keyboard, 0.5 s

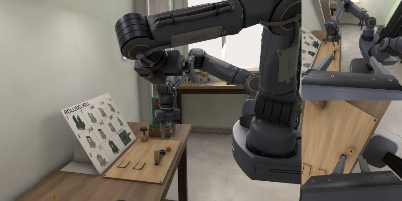R 65 377 1067, 1 100 1, 98 -1 22, 38. L 56 70 656, 39 47 79, 90 -2 -43, 110. Base. Camera 459, -1 19 98, 100 5 0

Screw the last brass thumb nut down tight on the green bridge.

R> a2 f19 w1 k1 q1
